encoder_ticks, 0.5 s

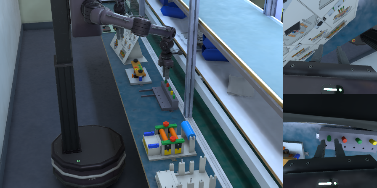R joints 85 44 -109 91 -68 -4 126, 489 -235 106, 0 0 -100, 18 -98 0, 25. L joints 106 90 -125 130 -75 -12 -92, 300 345 158, 0 0 -100, -64 -76 0, 37. Torso joints 774. Base. Camera -104 -2467 1238, 17 86 -48, 98 -19 0
3021,2552,806,3081,1280,2006,3485,25,3250,3071,626,3527,1195,1909,1005,37,774,0,0,2048

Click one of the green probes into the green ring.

2980,2529,799,3040,1315,1991,3474,0,3250,3071,626,3527,1195,1909,1005,37,774,0,0,2048
